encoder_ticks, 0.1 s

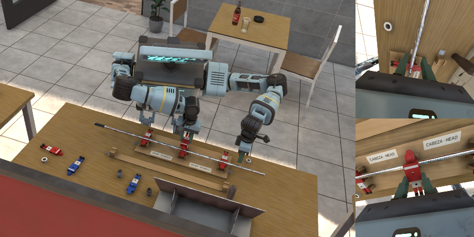R joints 142 -5 -99 89 -68 80 106, 405 113 104, 0 1 -100, -27 -96 -1, 33. L joints -17 123 48 102 -69 82 -71, 500 369 116, 0 -1 -100, 96 -27 0, 34. Torso joints 356. Base. Camera 1634 -37 1274, -76 6 -65, -2 99 12
3666,1991,922,3064,1273,2955,3257,33,1859,3442,2593,3205,1259,2978,1239,34,356,0,0,2048

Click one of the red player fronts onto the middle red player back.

3659,1989,918,3061,1270,2952,3255,0,1859,3442,2593,3205,1259,2978,1239,34,356,0,0,2048
